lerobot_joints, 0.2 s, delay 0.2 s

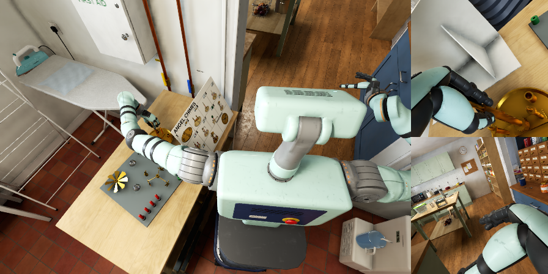R joints -3 84 21 138 -157 65 -64, 437 -323 1301, 71 60 -37, 65 -76 3, 81, tips 13 -10 103, 18 89 104, 3 90 105. L joints 33 68 -23 44 150 -129 -73, 382 550 998, 0 0 -100, 11 99 0, 6, tips 12 -27 104, 21 -46 107, 5 -47 105. Torso joints 375. Base. Camera -234 143 1871, 54 11 -83, 11 -99 -6
{"right_j1.pos": -3.1, "right_j2.pos": 84.4, "right_j3.pos": 20.6, "right_j4.pos": 138.4, "right_j5.pos": -156.6, "right_j6.pos": 64.7, "right_j7.pos": -64.3, "right_grip.pos": 100, "right_thumb_x.pos": 12.6, "right_thumb_y.pos": -10.3, "right_thumb_z.pos": 103.3, "right_index_x.pos": 17.8, "right_index_y.pos": 89.0, "right_index_z.pos": 104.3, "right_middle_x.pos": 3.4, "right_middle_y.pos": 89.6, "right_middle_z.pos": 105.3, "left_j1.pos": 33.3, "left_j2.pos": 67.5, "left_j3.pos": -23.2, "left_j4.pos": 44.0, "left_j5.pos": 150.4, "left_j6.pos": -129.2, "left_j7.pos": -72.9, "left_grip.pos": 8, "left_thumb_x.pos": 12.3, "left_thumb_y.pos": -27.3, "left_thumb_z.pos": 104.1, "left_index_x.pos": 20.7, "left_index_y.pos": -45.8, "left_index_z.pos": 106.6, "left_middle_x.pos": 5.2, "left_middle_y.pos": -46.7, "left_middle_z.pos": 105.3, "t1.pos": 374.6, "forward.pos": 0.0, "left.pos": 0.0, "turn_left.pos": 0.0}

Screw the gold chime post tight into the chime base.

{"right_j1.pos": -2.7, "right_j2.pos": 84.5, "right_j3.pos": 20.0, "right_j4.pos": 138.3, "right_j5.pos": -156.8, "right_j6.pos": 64.7, "right_j7.pos": -64.0, "right_grip.pos": 100, "right_thumb_x.pos": 12.6, "right_thumb_y.pos": -10.3, "right_thumb_z.pos": 103.3, "right_index_x.pos": 17.8, "right_index_y.pos": 89.0, "right_index_z.pos": 104.3, "right_middle_x.pos": 3.4, "right_middle_y.pos": 89.6, "right_middle_z.pos": 105.3, "left_j1.pos": 5.6, "left_j2.pos": 77.5, "left_j3.pos": -10.4, "left_j4.pos": 71.2, "left_j5.pos": 138.2, "left_j6.pos": -78.0, "left_j7.pos": -51.9, "left_grip.pos": 19, "left_thumb_x.pos": 13.0, "left_thumb_y.pos": -22.7, "left_thumb_z.pos": 104.1, "left_index_x.pos": 19.7, "left_index_y.pos": -52.1, "left_index_z.pos": 106.3, "left_middle_x.pos": 5.3, "left_middle_y.pos": -51.6, "left_middle_z.pos": 105.1, "t1.pos": 375.1, "forward.pos": 0.0, "left.pos": 0.0, "turn_left.pos": 0.0}
